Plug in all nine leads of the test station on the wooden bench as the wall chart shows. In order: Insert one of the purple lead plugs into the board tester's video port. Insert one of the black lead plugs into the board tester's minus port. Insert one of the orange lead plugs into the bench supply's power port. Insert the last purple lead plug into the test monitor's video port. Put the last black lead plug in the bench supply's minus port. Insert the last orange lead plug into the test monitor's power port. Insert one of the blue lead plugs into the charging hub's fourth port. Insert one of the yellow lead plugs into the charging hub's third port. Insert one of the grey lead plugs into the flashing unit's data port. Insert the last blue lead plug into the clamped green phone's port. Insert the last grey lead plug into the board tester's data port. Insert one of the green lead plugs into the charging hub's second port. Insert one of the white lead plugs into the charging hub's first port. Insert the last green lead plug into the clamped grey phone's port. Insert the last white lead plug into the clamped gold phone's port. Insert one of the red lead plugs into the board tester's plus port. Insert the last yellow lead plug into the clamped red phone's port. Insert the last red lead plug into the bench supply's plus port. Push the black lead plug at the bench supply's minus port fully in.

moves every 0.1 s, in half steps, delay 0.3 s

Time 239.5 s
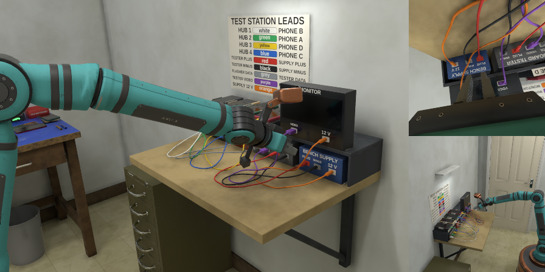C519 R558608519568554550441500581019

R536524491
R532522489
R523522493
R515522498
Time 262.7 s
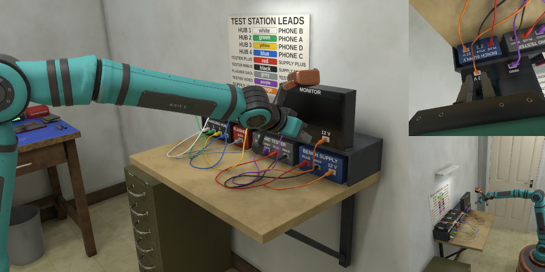C519 R565593508567556549441500581019

hold
R522502513504500498500
R545506527506500494500
R563514538507500492500
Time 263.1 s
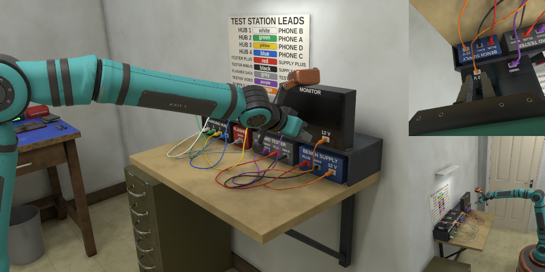C519 R565593508567556549441500581019

R562516540505500491500
R545514530504500493500
R529514522
R516514512
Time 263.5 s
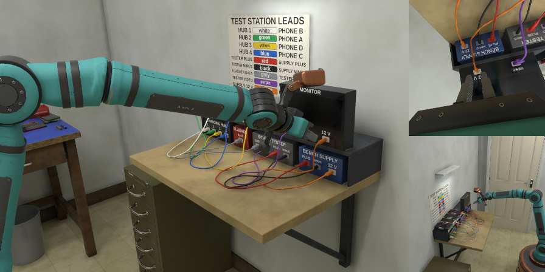C519 R571594511568554550441499581019

R511514509501500498500
hold
R502502504
hold
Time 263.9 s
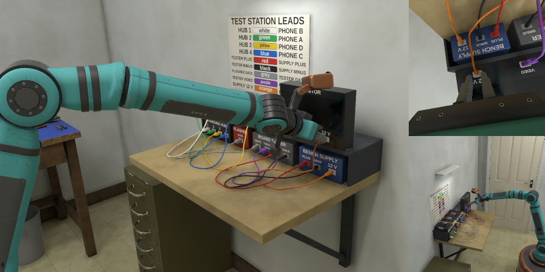C519 R577597516569551551441500581019

hold
R497496501500500500480
hold
hold
hold
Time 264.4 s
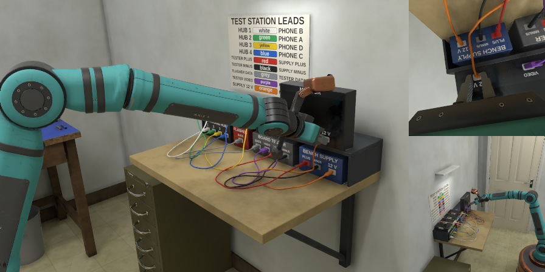C519 R578599516570550551441500581019

hold
R497494501497498505500
R497494501492500509500
R501494503
R502496504
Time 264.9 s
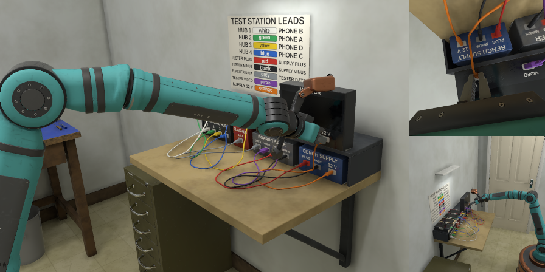C519 R578599516570551551441500581010

R506496506500500500500
R509496508
hold
hold
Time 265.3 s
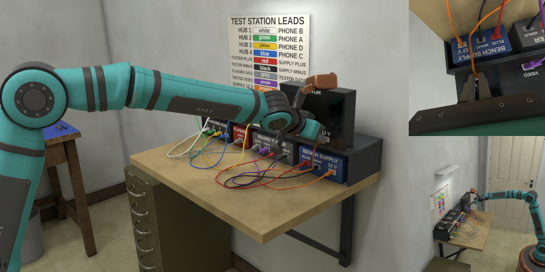C519 R578599517567556549441500581009

hold
R502498501
R497498498
hold
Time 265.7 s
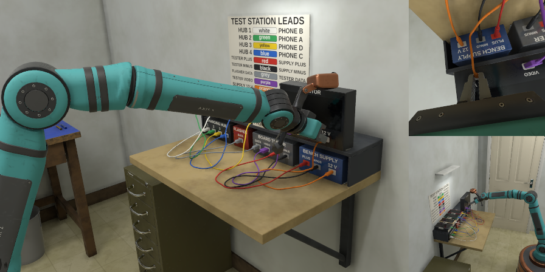C519 R579599517566556549441500580010

hold
hold
hold
R498498499500500500510
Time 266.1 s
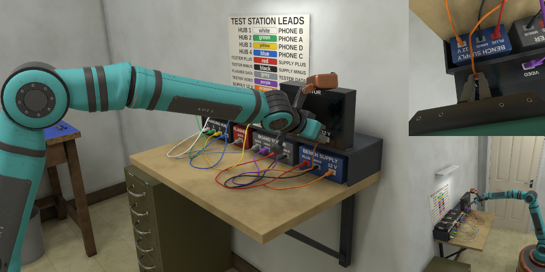C519 R579599517567555550441500581009

hold
hold
R497496501
R494494499
R478482487
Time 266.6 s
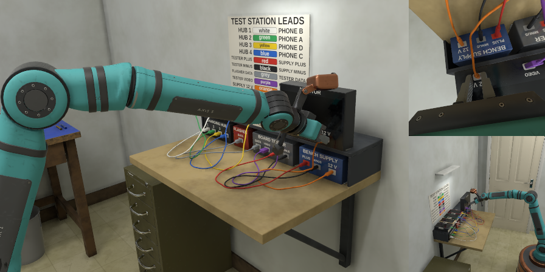C519 R579599517567555550441500581019

R455470470
R426458449
R401456436499500502500
R382456443497500505500
R371452462493500508535
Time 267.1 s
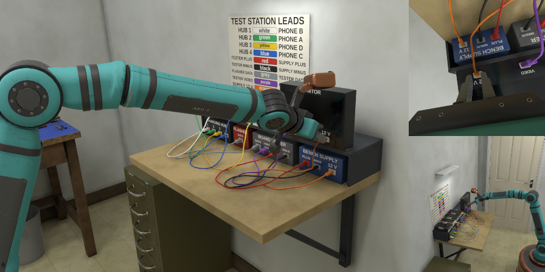C519 R577597515567555550441500581019

R367448488491500511500
R367444509490500513500
R368442521489500514500
R367442527488500516500
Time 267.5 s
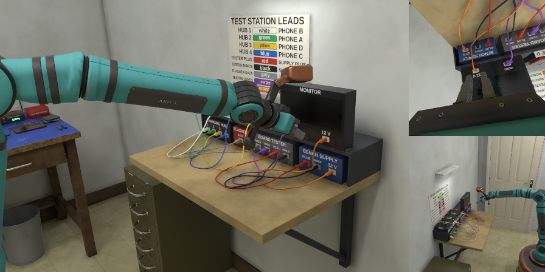C519 R556589506566558549441500581029

R367442527487500518500
R367440527488500516500
R367440527488500516500
R367440527488500516500
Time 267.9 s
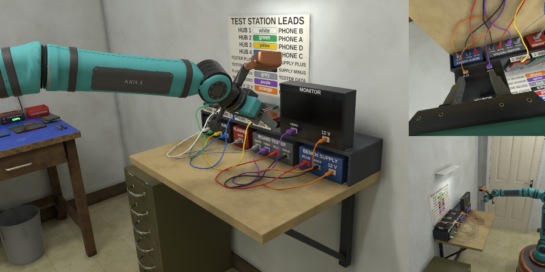C519 R535580509561566545441500581054

R366440529488500516500
R372444526488500516500
R409460520
R450478510496498507500
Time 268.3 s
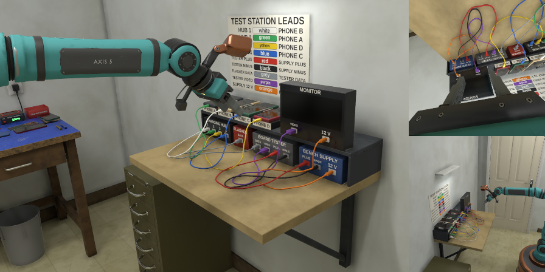C519 R513571514555574540441500581054

hold
hold
hold
hold
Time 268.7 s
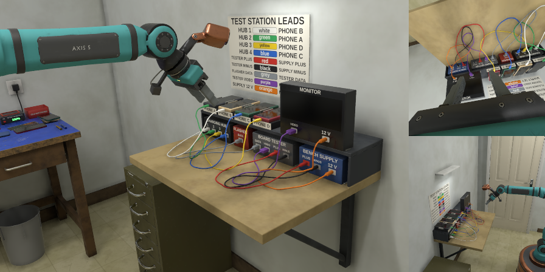C519 R499565517551578536441500581054

hold
hold
hold
hold
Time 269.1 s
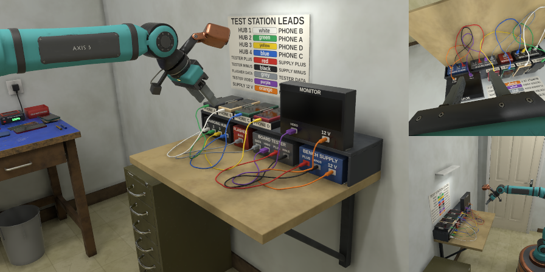C519 R499565517550579537441500581054

hold
hold
hold
hold
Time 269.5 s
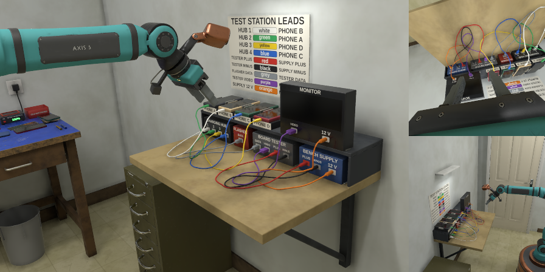C519 R499565517550579537441500580054

done
